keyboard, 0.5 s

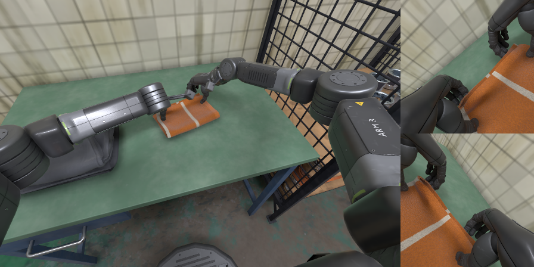R -6 474 591, -14 98 10, -80 -17 58, 40, tips 15 19 124, 21 74 126, 4 74 125, -12 75 121, -28 77 109. L -140 474 498, -5 99 16, 28 16 -95, 40, tips 15 -19 124, 21 -74 125, 4 -74 126, -13 -75 122, -27 -77 110. Base. Head -14 46. Camera 1335, 1 77 64, 100 -2 0

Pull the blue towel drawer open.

R> a13 r1 w21 i1 j2 x1 L> a15 r1 w20 i2 x1
